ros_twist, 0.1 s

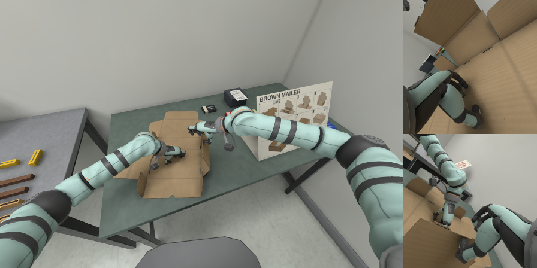R 500 -34 156, 15 28 -95, 45 83 32, 28, tips 13 11 90, 13 68 91, 5 37 62. L 505 71 1, 0 0 -100, -42 91 0, 28, tips 13 -12 90, 13 -68 91, 5 -36 62. Base. Head -5 42. Camera 127 -7 592, 67 -7 -74, -9 -100 1

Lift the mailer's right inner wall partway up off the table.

right_twist: {linear: {x: -0.010, y: -0.149, z: -0.020}, angular: {x: 0.07, y: -0.09, z: 0.00}}
right_gripper: {position: 0.028}
right_thumb: {thumb_x: 0.000, thumb_y: 0.000, thumb_z: 0.000}
right_index: {index_x: 0.000, index_y: 0.000, index_z: 0.000}
right_middle: {middle_x: 0.000, middle_y: 0.000, middle_z: 0.000}
left_twist: {linear: {x: 0.000, y: 0.000, z: 0.000}, angular: {x: 0.00, y: 0.00, z: 0.00}}
left_gripper: {position: 0.032}
left_thumb: {thumb_x: 0.000, thumb_y: 0.000, thumb_z: 0.000}
left_index: {index_x: 0.000, index_y: 0.000, index_z: 0.000}
left_middle: {middle_x: 0.000, middle_y: 0.000, middle_z: 0.000}
cmd_vel: {linear: {x: 0.000, y: 0.000}, angular: {z: 0.00}}
head: {pan: 0.00, tilt: 0.00}
